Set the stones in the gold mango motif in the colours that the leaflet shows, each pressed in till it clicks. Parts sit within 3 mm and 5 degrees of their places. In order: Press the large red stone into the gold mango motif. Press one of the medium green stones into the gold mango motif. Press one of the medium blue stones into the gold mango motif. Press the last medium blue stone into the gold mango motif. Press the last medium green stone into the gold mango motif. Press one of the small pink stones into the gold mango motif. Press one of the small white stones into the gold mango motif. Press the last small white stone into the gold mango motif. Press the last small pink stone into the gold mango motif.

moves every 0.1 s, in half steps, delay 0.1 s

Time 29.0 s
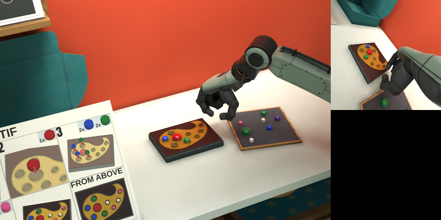C530 R527703583499600501421499562008t522537629i524576631m508552589r487548579e626664528

R598506519499490498500
R598510519499490498500
R597516517499490498500
R593520517499492498500
R575524512499494498500
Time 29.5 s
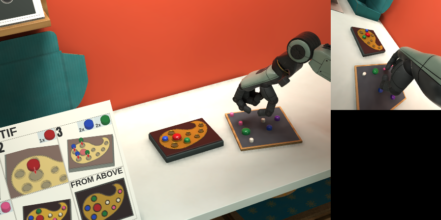C530 R554705587499600501416499554008t522537629i524576631m508552589r487548579e645669522

R548526508499496498500
R525520506
R508510503
hold
hold
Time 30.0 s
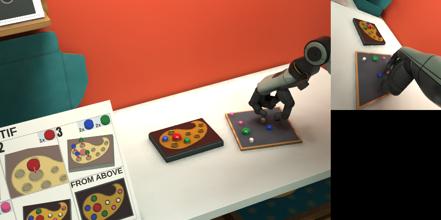C530 R564710589500600500415500552008t522537629i524576631m508552589r487548579e652670518

R500502500
R496518497
R495534494
R497534495
R499528498t501501500i500498500
R500518500t500504500i500495500
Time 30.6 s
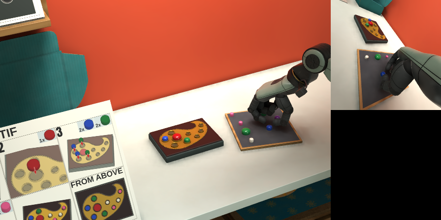C530 R563716588500600500415500552008t522537629i524576631m508552589r487548579e653671517

R500508500t500504500i500495500
R500504500i501495500
Rt501503500i501495500
Rt500499499i500499499
Rt500501498i500497498m500500499r500500499
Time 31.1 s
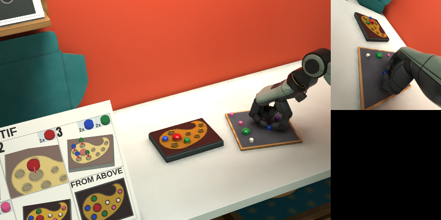C530 R563718588500600500415500552002t522540629i524570631m508552589r487548579e653671517

Rt501503497m500500496r500500496
hold
R499498498t501505498i501496498m500500496r500500496
R495486498500498500500i501495498m500500496r500500497
R482470495t500506498i501494498m500500496r500500497
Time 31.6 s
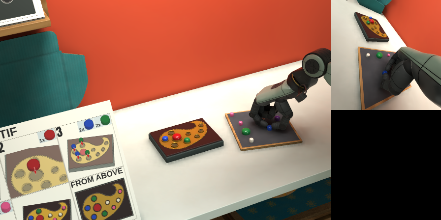C530 R563718588500600500415500552002t522540628i524569631m508552585r487549575e653671517

R457460490500496500500m500500496r500501497
R433458482500492500500
R414464475500490500500i501494497m500500496r500501497
R405472475500490500500
R403480474498488501500m500501497r500501497
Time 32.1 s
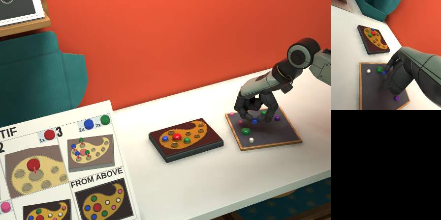C530 R549709584500600501412500547002t522540629i524569631m508552579r487550571e645669522

R402484472498488501500
R400488473500490500500
R400490473501490502500
R402496472499490503500
R401500471499490503500
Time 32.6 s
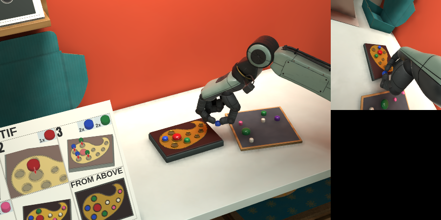C530 R521705577501600500407501538002t522540629i524569631m508553576r487551568e625663530

R402504472501490502500
R405510475501490502500
R426520481499492503500
R451526486499494503500
R477524494
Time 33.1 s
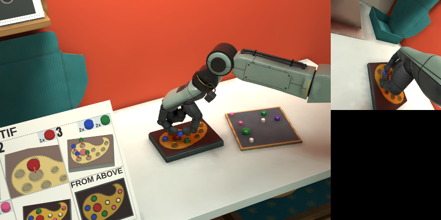C530 R495707569501600500404501529002t522540629i524569631m508553576r487551568e605652533

R495516498
R501508502
hold
R501502502501500502500
hold
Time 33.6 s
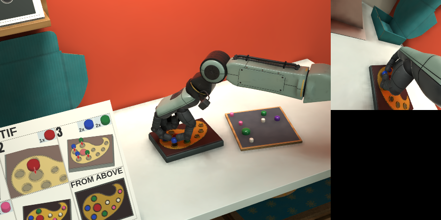C530 R492711568500600500404501528002t522540629i524569631m508553576r487551568e602651533

Rt502508497i502492496r500501500
R503504501t503514494i503487493m500500501r500501501
R503510501t503519491i504483489
R500512500
R500512500t502520490i503482489m500501499r500500499
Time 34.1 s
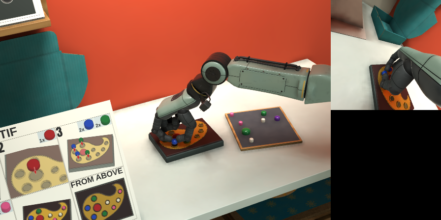C530 R492712568500600500404500528002t523540629i525569631m508553577r487552568e603651533

R500514500t502520489i504482489
R500514500t502518490i503483490
R502524499t503519490i503482489
R502532499t503520490
R501530497
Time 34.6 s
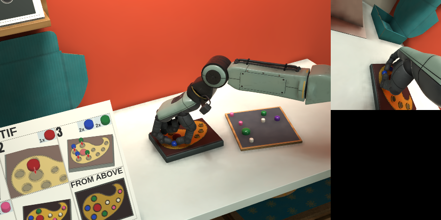C530 R492714569499600500404499528003t522540629i527569631m508554576r487552567e602650534

R502528499
hold
hold
R502516499t503518492i502484492
R502504499t503516493i502486493
R502496499t502515494i501487494
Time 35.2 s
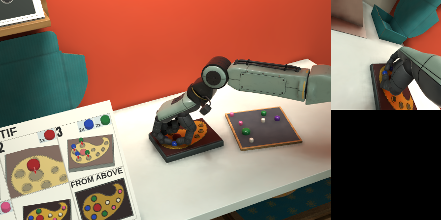C530 R492715569499600500404499528003t522539629i527568631m508554576r487552567e602651534

R503492496t502514494i500488494
R502490499t502513494i500489494
Rt502511494
R500494500
hold
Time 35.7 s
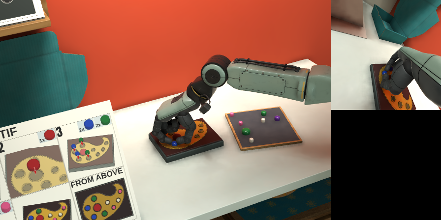C530 R492714568500600500404500528002t521541630i525569632m508554576r487552567e603651533

R502494499t502508496i502492495
R505484502t501503499i501497499
R515472508t500499500i500501500
R539468521i499504501m500500501r500499501
R561470533t500494500i499508500m500499506r500498506
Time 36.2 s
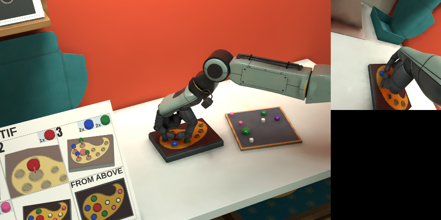C530 R495709570500600500404500528000t522542629i525568632m508554576r487552567e604652533

R575476544t500494500i499507499m500498509
R585482550t500497500m500498509r500499507
R588488553m500500507r500499506
R587492551r500499505
R588496553t501501500
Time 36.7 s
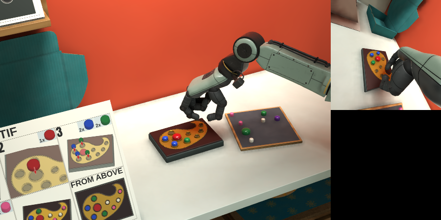C530 R517703583499600500404499528009t522536629i524576631m508552588r487549577e619660535

R589500554m499500501r500500502
R590504552r500500501
R590506552m500500501
R588508553
R587510551
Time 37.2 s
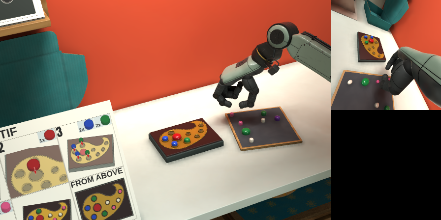C530 R541704597499600500404499528008t522537629i524576631m508553589r487548580e632664536

R585516550i500499500
R578522546
R559524534
R537524520
R516516510
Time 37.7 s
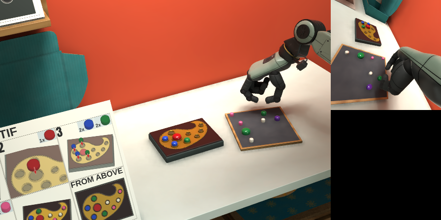C530 R561709609499600500404499528008t522537629i524575631m508553589r487548580e641666536

R504506503
hold
hold
R496516497
R496534495
R497536495
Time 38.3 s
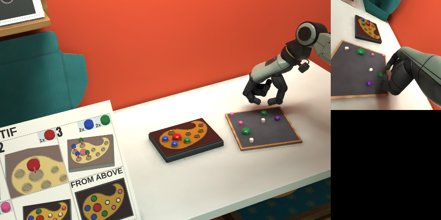C530 R562711609500600500404500528008t523537629i524575631m508553589r487548580e642666536

R499526498i500498500
R500518500t500504500i501495500
R500510500i501495500
Rt500504500i501495500
Rt500498499i500499499
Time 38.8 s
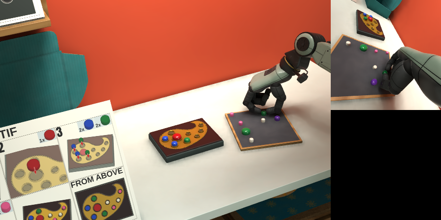C530 R562718609500600500404500528003t523540629i525571631m508553589r487548580e642667535

Rt500500498i500498498m500500499r500500499
Rt500502498i500497498m500500497r500500497
Rm500500496r500500496
Rt500504499i500496499m500500496r500500496
R498498501m500500496r500500497
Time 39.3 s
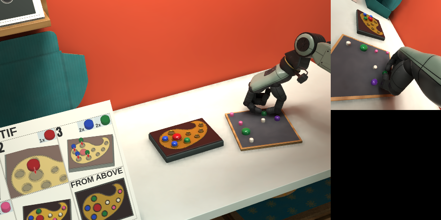C530 R562718609500600500404500528003t522540628i524570630m508553587r487548577e642667535

R493486499t501505498i501495498m500500496r500500497
R483470493t501506498m500500496r500500497
R457460485t501504499i501496499m500500496r500501497
R430458476500498500500t500503499i500497499
R412466470500496500500m500500499r500502499
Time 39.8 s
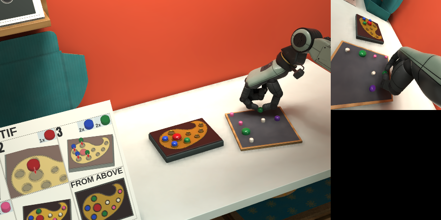C530 R557713607500600500404500528002t522540629i525569631m508553580r487549572e640666536

R405474469500496500500m500500501r500501500
R402478468500496500500
R401484466500496500500t500504498i501496498
R400488464t500505498m500500499r500500499
R401492466499496503500i501495497m500501497r500501498
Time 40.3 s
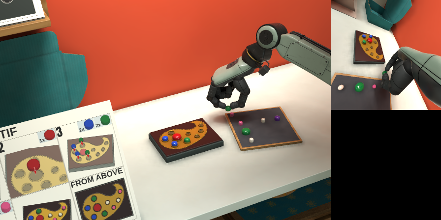C530 R530706598501600500403501524002t522540629i524569631m508553580r487550571e625661540

R401496466t501506498i501494497
R401500466501496502500t501506497m500501498r500501498
R401504466
R405510469501498502500m500500499
R425520474501498502500
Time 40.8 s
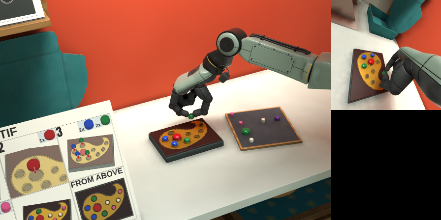C530 R502705588501600500402501521003t522540629i524569631m508554577r487552568e606650543

R450526484502498504500
R477524494
R495516498
R503508501t500505498
Rt500504499i500496498
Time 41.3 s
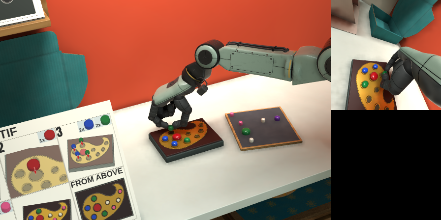C530 R490711584500600500402500519003t522540629i524569631m508554576r487552568e596642544

Rt500503499i500497498m500500502r500499501
Rm500499503r500499502
R500502500t501504498i501496498m500499504r500499503
R500506500t501507497i501494497m500500502
R500510500t501509496i502492496m500500499r500500499
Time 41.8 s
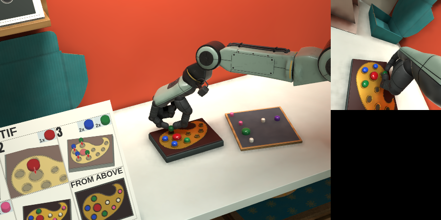C530 R490711584500600500402500520002t522540629i524569631m508553579r487551570e597643544

R500512500m500501497r500501498
R500512500t501510496i502491496r500501498
R500512500m500501498r500501498
R502514499i501491495
R502524499t501512494i501490494
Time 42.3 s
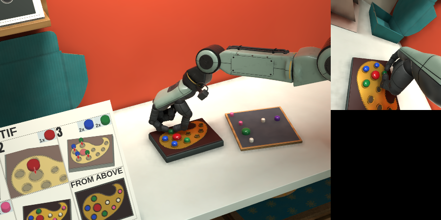C530 R490714584500600500402500520003t522540629i525569631m508554577r487552568e596642544

R502532499t502513494i502488493
R503530496t502516493i502487493
Rt502518493i502486493
Rt502520492i502484492
Rt503520491i503483491
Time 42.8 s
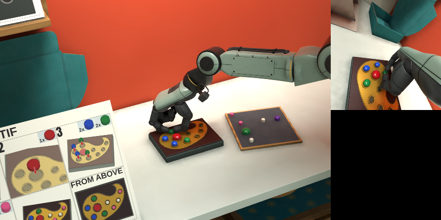C530 R490715584499600501402499520003t521539628i525568630m508554576r487552567e595641544

R503524496t503519492i502484492m500500499
R501514497t503517493i502486493
R502502499t503515494i502488494
R501496497t502514494i501489494
R501490497t501510496i499491496
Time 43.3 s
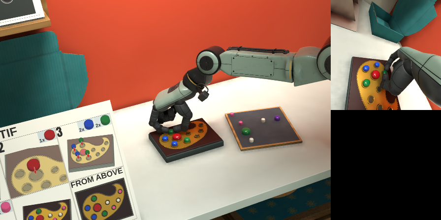C530 R490715585499600500402499520003t522539629i527568631m508554575r487552567e596642544

R502490499i502491495
hold
hold
R504482500t501507497i501493496
R512470505t500503499i500497499
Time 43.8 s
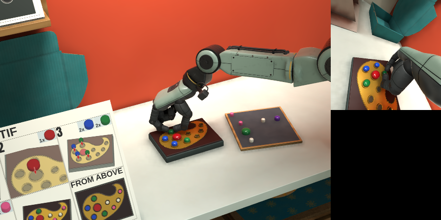C530 R490714584500600500402500520002t521540629i524569632m508554575r487552567e596642544

R533464517500504500500t499496501i499504502m500500501r500499501
R554466529499506498500t500495502i499507502m500499506r500498506
R571472541499508498500t500494501i499507501m500498509
R580482545499508498500t501498500i500505500m500498509r500499507
R586492549499508498500m500500507r500499506
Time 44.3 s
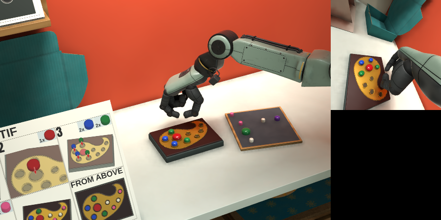C530 R501704590500600500403500524003t522540629i524571631m508553581r487550572e605649543

R588496548499508498500i500501499m500500505r500499505
R588504548499510498500t500501500r500499503
R586510549499510498500
R584516548499508498500r500500501
R577522543500508500500
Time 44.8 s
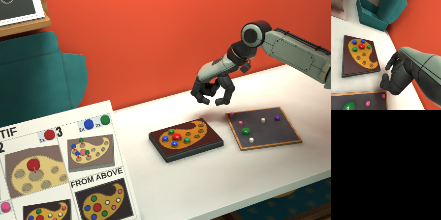C530 R525704603500600500405500532004t522539629i524574630m508552589r487548579e621658544

R557528530
R534528519501504497500
R515518508
hold
R498500501500500500500
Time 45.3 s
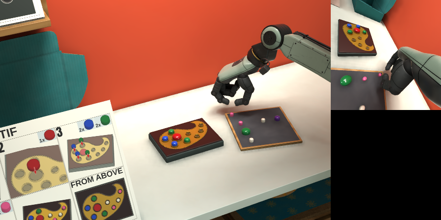C530 R538710611500600500407500536004t522539629i524574630m508552589r487548580e628661543

hold
R500502500
R497518495
R496532491
R497534495
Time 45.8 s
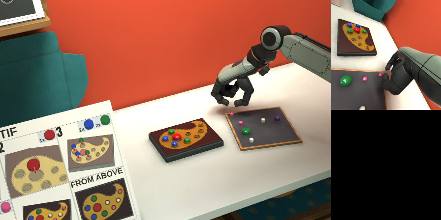C530 R538712610500600500407500536004t522539629i524574630m508552589r487548580e628661543

R499528498t500501500i500499500
R500518500t500505500i500495500
R500510500
Rt500504500i501495500
Rt500503500i501495500
